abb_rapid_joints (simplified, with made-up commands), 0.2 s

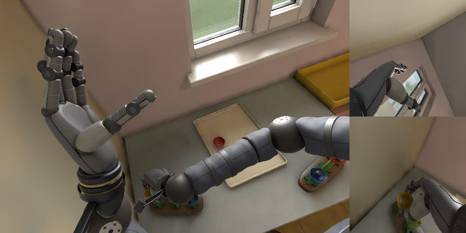R joints 50 -9 -88 75 12 -68 98, 466 236 136, -1 34 -94, 100 2 0, 44, tips 15 16 124, 24 76 126, 7 76 125, -10 43 56, -22 41 51. L joints 13 12 6 138 100 -16 28, 401 171 682, 5 -80 60, -71 -45 -55, 96, tips 15 12 123, 21 -106 124, 4 -106 125, -13 -107 122, -28 -104 102. Torso joints 828. Camera 193 171 811, 59 -20 -78, -50 -85 -17
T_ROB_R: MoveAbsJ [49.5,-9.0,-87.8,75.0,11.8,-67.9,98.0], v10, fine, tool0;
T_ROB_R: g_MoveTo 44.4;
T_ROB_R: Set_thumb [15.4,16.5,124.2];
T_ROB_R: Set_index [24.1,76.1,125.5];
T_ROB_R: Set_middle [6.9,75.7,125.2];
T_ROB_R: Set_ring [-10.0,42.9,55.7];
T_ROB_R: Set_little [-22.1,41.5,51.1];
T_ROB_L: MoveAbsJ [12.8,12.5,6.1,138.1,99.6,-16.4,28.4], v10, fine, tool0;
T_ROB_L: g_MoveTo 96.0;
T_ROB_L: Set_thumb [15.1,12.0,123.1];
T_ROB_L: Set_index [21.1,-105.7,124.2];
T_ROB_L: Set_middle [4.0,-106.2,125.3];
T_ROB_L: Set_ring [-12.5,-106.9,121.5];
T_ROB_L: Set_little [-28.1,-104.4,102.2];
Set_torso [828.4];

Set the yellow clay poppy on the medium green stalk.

T_ROB_R: MoveAbsJ [49.1,-9.2,-87.9,74.5,11.4,-67.5,98.1], v10, fine, tool0;
T_ROB_R: g_MoveTo 29.6;
T_ROB_R: Set_thumb [16.9,32.5,121.3];
T_ROB_R: Set_index [22.2,66.1,123.5];
T_ROB_R: Set_middle [6.5,67.8,123.4];
T_ROB_R: Set_ring [-10.2,43.1,55.6];
T_ROB_R: Set_little [-21.4,41.7,51.7];
T_ROB_L: MoveAbsJ [12.9,12.5,6.0,138.1,99.5,-16.4,28.5], v10, fine, tool0;
